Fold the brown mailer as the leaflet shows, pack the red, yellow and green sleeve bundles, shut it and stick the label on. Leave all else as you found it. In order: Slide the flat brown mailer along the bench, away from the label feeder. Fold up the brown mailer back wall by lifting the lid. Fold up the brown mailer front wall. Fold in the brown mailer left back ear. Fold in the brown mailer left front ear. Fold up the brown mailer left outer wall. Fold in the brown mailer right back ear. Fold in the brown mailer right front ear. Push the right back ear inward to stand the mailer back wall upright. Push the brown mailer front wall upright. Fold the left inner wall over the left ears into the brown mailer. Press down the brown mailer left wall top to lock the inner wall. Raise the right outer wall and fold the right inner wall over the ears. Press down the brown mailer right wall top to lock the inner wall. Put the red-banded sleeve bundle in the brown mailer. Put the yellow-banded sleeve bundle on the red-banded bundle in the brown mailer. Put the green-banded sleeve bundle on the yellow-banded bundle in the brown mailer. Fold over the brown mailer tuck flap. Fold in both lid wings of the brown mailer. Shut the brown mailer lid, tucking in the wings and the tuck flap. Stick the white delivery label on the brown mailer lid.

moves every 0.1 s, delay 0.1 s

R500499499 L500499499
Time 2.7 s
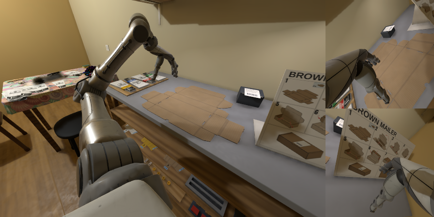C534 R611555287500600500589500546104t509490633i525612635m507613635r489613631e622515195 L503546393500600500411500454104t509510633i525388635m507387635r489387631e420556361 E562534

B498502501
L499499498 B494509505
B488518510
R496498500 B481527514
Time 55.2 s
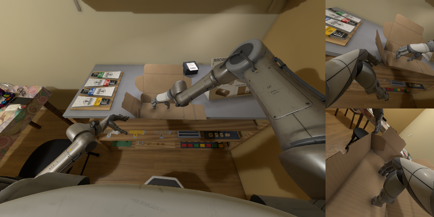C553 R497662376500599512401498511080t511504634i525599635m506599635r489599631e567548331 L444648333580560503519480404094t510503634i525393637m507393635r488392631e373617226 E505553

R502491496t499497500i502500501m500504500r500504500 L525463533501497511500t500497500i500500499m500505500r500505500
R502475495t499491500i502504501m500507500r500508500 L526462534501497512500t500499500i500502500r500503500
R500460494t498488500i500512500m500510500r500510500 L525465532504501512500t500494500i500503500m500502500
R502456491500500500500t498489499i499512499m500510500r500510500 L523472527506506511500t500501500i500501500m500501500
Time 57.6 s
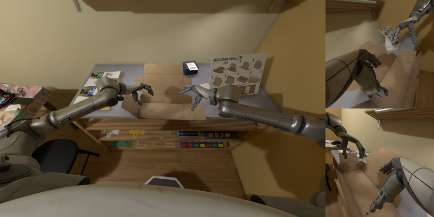C553 R536628361449586503457472586104t509490633i525612635m506613635r489613631e637580278 L474629367537593500429529436079t511496634i525401636m507401635r488400631e372594294 E505553

R509500499487512507500 L509501506507516504500
R510500500487511507500 L509502505507515504500
R510500501487511506500 L509503504506513505500
R510500501487512506500 L510503504506512505500
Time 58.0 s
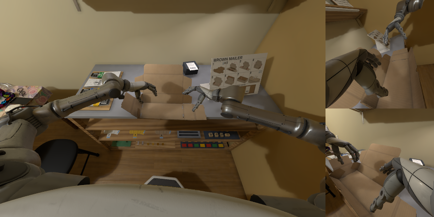C553 R539628361441581497473484595104t509490633i525612635m506613635r489613631e638581275 L478630370532595502416530455079t511496634i525401636m507401635r488400631e374589301 E505553

R510500502488512507500 L512504504506512505500
R511500502488512507500 L514506504505512506500
R512500503487512507500 L518509505505512509500
R512500504487512507500 L525514505506513511500
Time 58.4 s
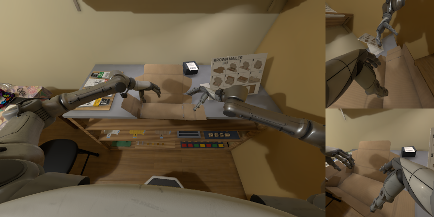C553 R543628362432573493491501600104t509490633i525612635m506613635r489613631e638582273 L483633372525597504407525474079t511496634i525401636m507401635r488400631e380587308 E505553

R512500504487512506500 L533520505506511513500
R512501504487512506500 L537525504505509514500
R513501505487512507500 L532530502504506513500
R513500506487512507500 L522534501503504509500
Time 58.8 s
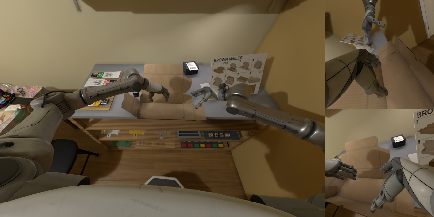C553 R548628364424564493508521597104t509490633i525612635m506613635r489613631e639582272 L495642375508599509401509492079t511496634i525401636m507401635r488400631e395588319 E505553

R513500506487512506500 L510534500502502504500
R512500506488512506500 L501530499
R512502507488511506500e500495504 L498518498e505506499
R512503508488510506500e499495506 L499506498
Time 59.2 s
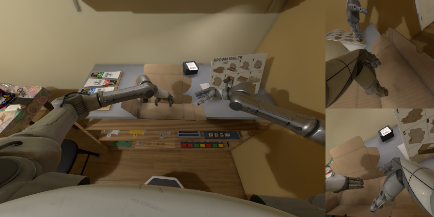C553 R554628367416554496522541589104t509490633i525612635m506613635r489613631e639580271 L501656375500599511400500496079t511496634i525401636m507401635r488400631e404594321 E505553

R510504508489509506500e498497506
R508505509490509506500
R506507512490509506500
R503509516490508506500
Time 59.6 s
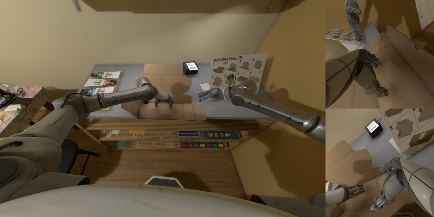C553 R559630371411545500529558577104t509490633i525612635m506613635r489613631e639579273 L501658375500599512400500496079t511496634i525401636m507401635r488400631e404594321 E505553

R496515523491506507500
R489520530492505507500
R485523533493504507500
R484524533494503507500
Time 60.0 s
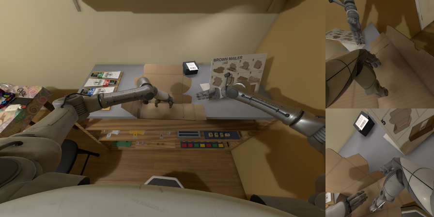C553 R558636382406535503528571565104t509490633i525612635m506613635r489613631e632584282 L501658375500599512400500496079t511496634i525401636m507401635r488400631e404594321 E505553

R485522529494503507500
R488517524495502505500
R493509513498501502500
R497502504
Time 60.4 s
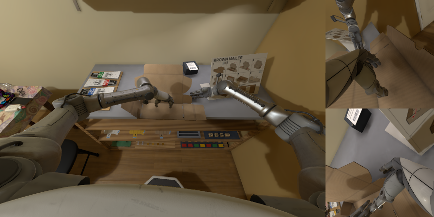C553 R552646395403524503522579557104t509490633i525612635m506613635r489613631e618591293 L501658375500599512400501496079t511496634i525401636m507401635r488400631e405594321 E505553

R500499499
hold
R500499499500501500500
hold
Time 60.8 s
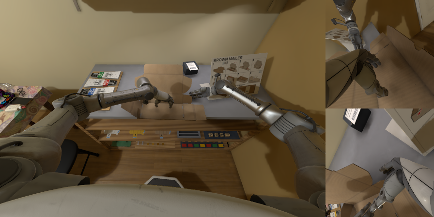C553 R551647396403524504522579557104t509490633i525612635m506613635r489613631e617592294 L501658375500599512400501496079t511496634i525401636m507401635r488400631e404594321 E505553

L499499499
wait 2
L499499499
hold
L499499499
L500502499
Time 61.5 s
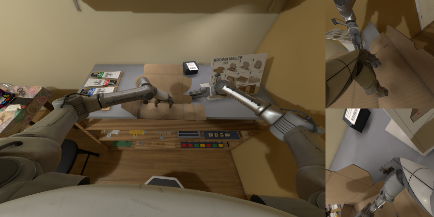C553 R551647396403524504522580556104t509490633i525612635m506613635r489613631e617592294 L500658375500599512400501496079t511496634i525401636m507401635r488400631e404594321 E505553

L501509499
R495500494 L501512499
R487502487 L500509499
R486501478 L500506499
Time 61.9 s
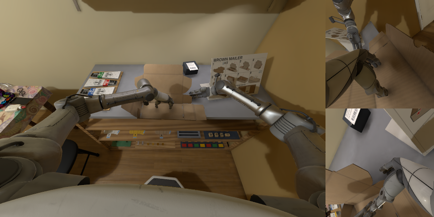C553 R551647395403524504522580556104t509490633i525612635m506613635r489613631e617592294 L501662375500599511400501496079t511496634i525401636m507401635r488400631e406595320 E505553

R493497471 L499507498
R496492471499500500500e518494485 L499508498
R493488475497501500500 L499508499500500502500t500501500
R490487483493501501500 Li501499500
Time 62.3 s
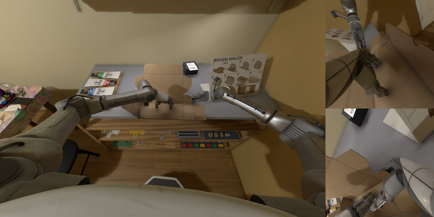C553 R547646386403525505523580556104t509490633i525612635m506613635r489614631e624592288 L501662376501599512400502496078t511496634i524402635m507401635r488400631e406596321 E505553

R490490492489502501500
R491491499487503501500r499498500 Li501498500
R492493501485503501500r499497500 Lt500500499
R493494501484503500500m500499500 Li501498500
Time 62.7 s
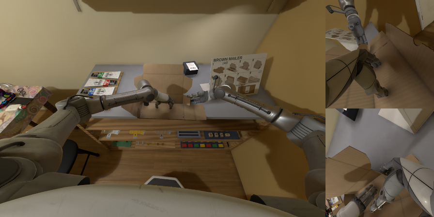C553 R543642381403524505524587544104t509490633i525612635m506613635r489615631e626588289 L501662376501599512400502496079t511497634i524402635m507401635r488400631e406596321 E505553

R493495502485503500500r500498501
R490495501488503501500 Li501498500
R484494499490502500500
R477496499493501500500m500498500
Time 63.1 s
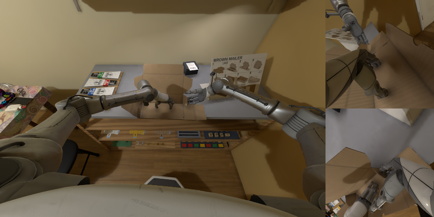C553 R539639382403524505524595521104t509490633i525612635m507614635r488612632e621584296 L501662376502599512400502496079t511497633i525402635m507401635r488400631e406596321 E505553

R471499501r500501500 Lt500500501i501497501
R472504506
R476508511
R484509511 L499508498
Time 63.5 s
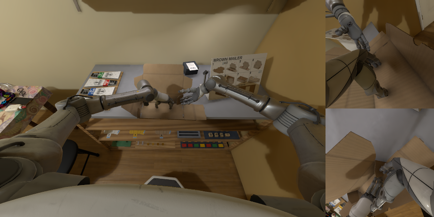C553 R529639383403524504525595517104t509490633i525613635m507612635r488613632e616586300 L501662376502599512400502496079t511496634i525402636m507401635r488400631e406596321 E505553

R494505506m500501500
Lt500501500
hold
Li501496499
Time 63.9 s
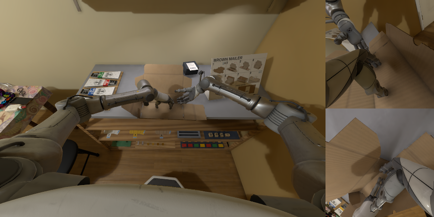C553 R526642386403524504524596517104t509490633i524611635m507613635r488613632e612587302 L502662376502599512400502496078t511496634i525402636m507401635r488400631e406596321 E505553

R500500500
Ri501502499
R499501501 Lt500502500
Ri501503499
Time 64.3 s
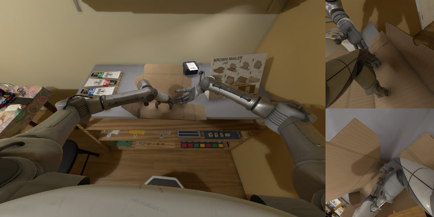C553 R526642386403524504524596517104t509490633i524611635m507613635r488613632e612588302 L501662376501599512400502496079t511496634i525402635m507401635r488400631e406596321 E505553

hold
Ri501506498 Lt500502499
hold
R503499499
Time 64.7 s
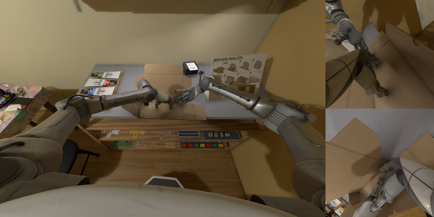C553 R525642386403524504524595517104t509490633i525611635m507613635r488613632e612588303 L501662376501599512400502496079t511497634i525402635m507401635r488400631e406596321 E505553

R515497496i501504498e509494496
R528494492
R539495494
R545499497
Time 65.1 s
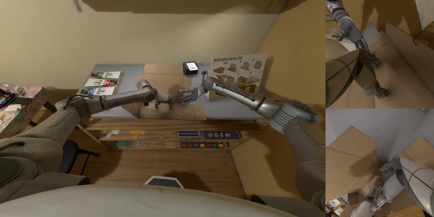C553 R532641385403524504525595517104t509490633i525612635m507613635r488613632e616586300 L502662376502599512400502496079t511497633i525401635m507401635r488400631e406596321 E505553

R549499496i499502499
R548498489 Lt500501501i500496501
R535498475i500502499
R519502460i500503499
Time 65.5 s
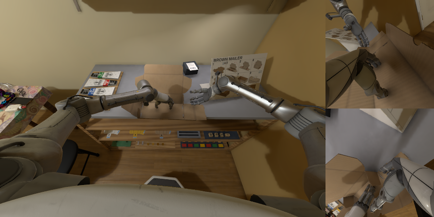C553 R552640382403524505525595517104t509490633i525609636m507613635r488613632e625583292 L501662376502599512400502496080t511497633i525402635m507401635r488400631e406596321 E505553

R507505450e527494466
R501507445 Lt500496500i500498500m500502500
R499507444 Lt500487500i500504500m500504500
R498507444 Lt501479500i500509500m500506500
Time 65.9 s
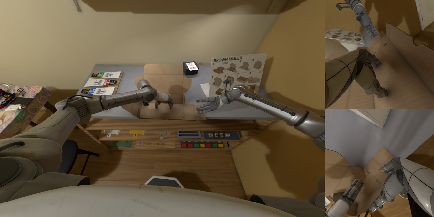C553 R556642362403524505525595517104t509490633i524609636m507613635r488613632e637581277 L501662376502599512400503496080t511498634i524402636m507401635r488400631e406596321 E505553

R496508447501499500500 Lt501478500i500510500
R492510453503499500500 Lt500486500i500508500m500501500
R482513468508498500500 Lt499495500i500505500m500498500
R473514483512496500500 Lt499501499i500503500m500497500
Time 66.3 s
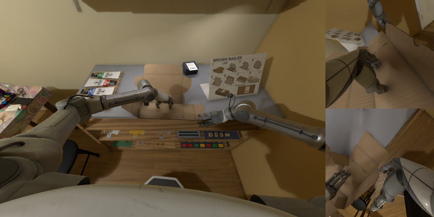C553 R554646340403525505525595519104t509490633i524610636m507613635r488613632e644579262 L501662376501599512400501496065t512486635i524404636m507407635r488400631e406596322 E505553

R476509498512496500500 Lt499503499i500502500m500497500
R486501508509498500500 Lt499505500i500501500
R494492518 Lt499506500i501500500m500498500
R495485525 Lt498507500
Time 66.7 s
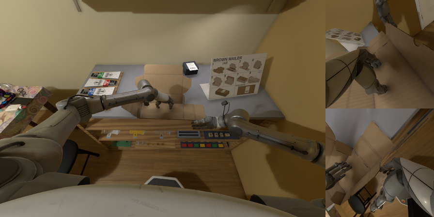C553 R546650337403525504524590535104t509490633i524610636m507613635r488613632e642588259 L502662376501599512400502496067t512487634i524404635m507404635r488400631e406596321 E505553

R490484527500500500500 Li500499500
R484485527i501503499e489499527 Lt499507500
R481489527i502503499
R481494526i502503499
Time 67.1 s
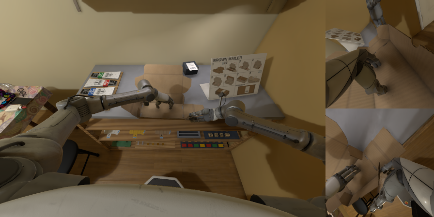C553 R542644348403524504524590536104t509490633i524611635m507613635r488613632e638587268 L501662376501599512400501496070t512489634i524404635m507402635r488400631e406596321 E505553

R480497523i502503499 Lt499506500i501498500
R477498520i501503499
R472501510i501503499 Lm500499500
R469504498i500502499
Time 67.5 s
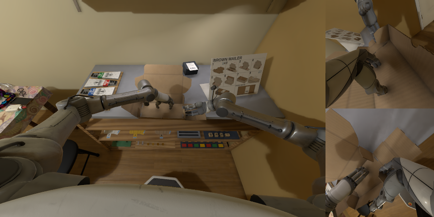C553 R534642358403524504524590536104t509490633i525612635m506613635r488613632e632590278 L502662376501599512400501496071t512490634i524403635m507402635r488400631e406596321 E505553

R472507488i499500500
R479510484r500499500
R489507489
R496502495
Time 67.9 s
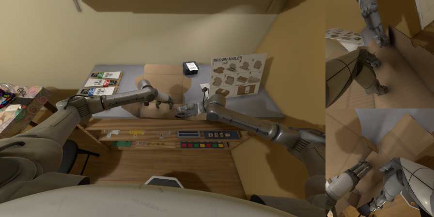C553 R523645355403525504525590536104t509490633i525612635m507613635r489614631e626597279 L502662376501599512400501496072t512490634i525403635m507402635r488400631e406596321 E505553

hold
hold
R499500500r499499500
R504499502
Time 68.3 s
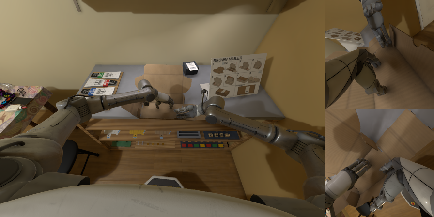C553 R522645354403524505524590536104t509490633i525613635m507613635r489613631e626598279 L502662376501599512400501496072t512490634i525403635m507402635r488400631e406596321 E505553

R516496506
R528494507r499500500e515480499
R536496503e519477494
R542498500
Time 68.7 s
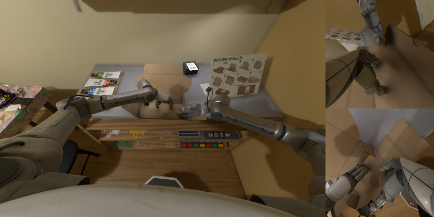C553 R533644356403524505524590536104t509490633i525613635m507613635r488612631e632591277 L502662376501599512400501496072t512490634i525403635m507402635r488400631e406596321 E505553

R547497501r500501500
R546496502502499500500t501506501i500497501m500496501r500497500
R536494504506498500500t501509501i500494501m500493501r500493500
R525492505510498501500t502511500i500491500m500490500r500490500
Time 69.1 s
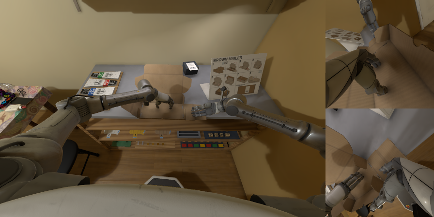C553 R550642357403524505524589539102t509493634i525611635m507611635r488611631e638584272 L501662376501599512400501496072t512490634i525403635m507402635r488400631e406596321 E505553

R516490505513497501500t502511500i500490500m500489500r500489500
R511489505516497501500t502511500i500490499m500489499r500489500
R508490505517497501500t501505500i500490500m500489500r500489500
R507490506518497502500t501505500i500496500m500495500r500495500
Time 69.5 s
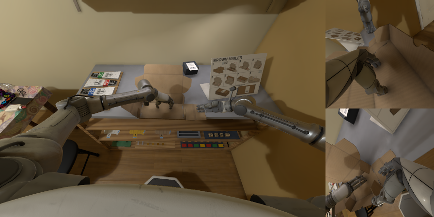C553 R557638359402522505520579557075t511507634i524598635m506597635r488597631e642582266 L501662376501599512400501496072t512490634i525403635m507402635r488400631e406596321 E505553

R506492507517497502500t501504500i500496500m500495500r500496500
R504492509516497501500t500503500m500499500
R501494510515497501500t500512500i500492500m500496500
R496495514516497501500t500501500i500499500m500499500
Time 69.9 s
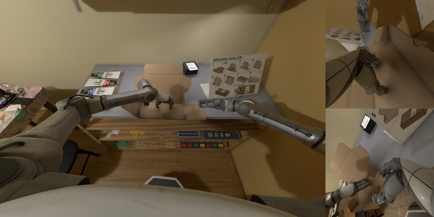C553 R560635363402519505516563576065t512511634i524592635m506592635r488592631e642584263 L501662376501599512400501496072t512491634i525403635m507402635r488400631e406596321 E505553

R488496521517497502500i500499500
R481498529518497502500t499495500
R476500535518497501500
R473502537518498501500
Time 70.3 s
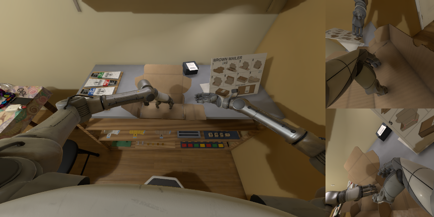C553 R553633375401515504510538592063t512512634i524590635m506591635r488592631e632598268 L501662376501599512400501496072t512491634i525403635m507402635r488400631e406596321 E505553

R472502536518498501500
R471503529515499501500
R470503517510499501500
R470504506506500500500
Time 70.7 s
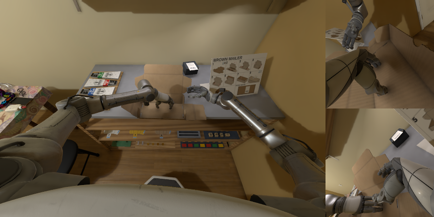C553 R541635387401512504506518598063t512511634i524590635m506591635r488592631e616612276 L502662376501599512400501496072t512491634i525403635m507402635r488400631e406596321 E505553

R471504499504500500500e488504508
R475503497e493501506
R486501498e496501504
Re498501502
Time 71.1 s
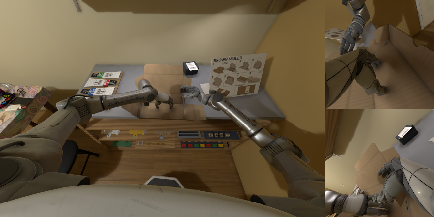C553 R532636387401512504506514599063t512511634i524590635m506591635r488592631e612613278 L502662376501599512400501496072t512491634i525403635m507402635r488400631e406596321 E505553

R500499500
hold
R500502498501500499500
R500507492502500499500
R499509487503500500500
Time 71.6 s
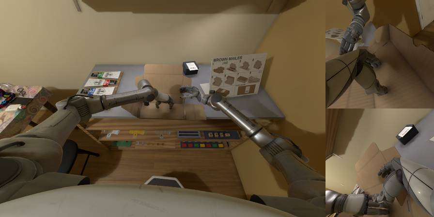C553 R532636387401512504506513599063t512511634i524590635m506591635r488592631e612613278 L502662376501599512400501496072t512491634i525403635m507402635r488400631e406596321 E505553

R499507484504500500500
R499504483504500500500 L497503498
R499504481504499500500 L497489496
R499504480504499500500 L499473495m500501500r500502500
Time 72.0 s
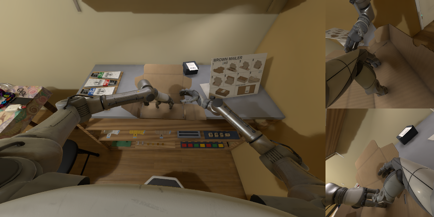C553 R532639381401512505506508599063t512511634i524590635m506591635r489592631e612618272 L501662376500599512400501496076t511493634i524402635m507402635r488400631e406596321 E505553

R499505479504499500500 L500459495t500502499m499500500r500501500
R499508479503499500500r498498500 L500459491
R499511481503499501500 L501465485501501501500t500501500m500499500
R499511485502499501500r497497501 L504476475502502502500
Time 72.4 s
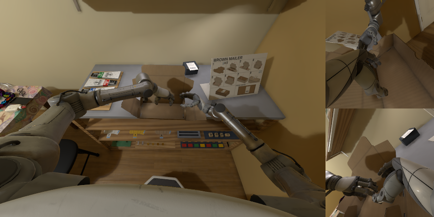C553 R531641373401513505505500600063t512511634i524590635m507591635r492593631e612622264 L501648373500599512400500496078t511496633i525402635m506402635r488401631e402590322 E505553

R499509491 L507487462503504503500
L509497452503505504500
Rr495501500 L510501448504505504500
Rr495503500 L510502447505505504500
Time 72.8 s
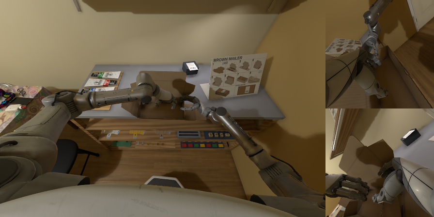C553 R531643369401513505504496600063t512511634i524590635m507591635r492588632e610625260 L503641359496598517400496501079t511496634i525402635m507401635r488401631e399590321 E505553

Rr494504500 L510502447505505504500
L509503451504505504500
Rr493504500 L508506461503504503500
Rr493505500 L506511475502503502500
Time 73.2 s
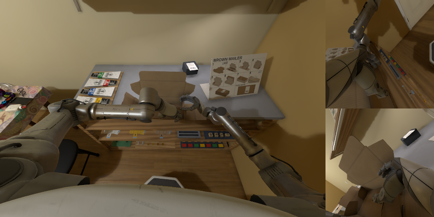C553 R531642369401513505504496600063t512511634i524590635m507591635r492589631e610625260 L507642337492596525401490507079t511496634i525402635m507401635r488401631e400597318 E505553

Rr492505500 L503518494
Rr492505500 L501522508
R500506501497500501500r491505500 L501520514
L500514515500500500500
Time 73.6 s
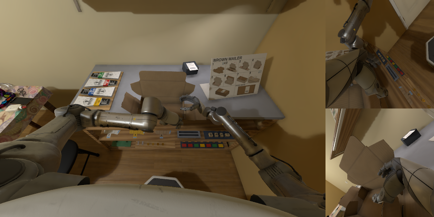C553 R531642369401513505504496600063t512511634i524590635m507591635r490590631e610625260 L509649333491596527401488510079t511496634i525402635m507401635r488401631e403602316 E505553

Rr491505500 L500506515
R501507499497500501500r491505500 L500501515
R501508499500499501500 L500500516
R501509499502499501500r491504500 L500500516r500499500
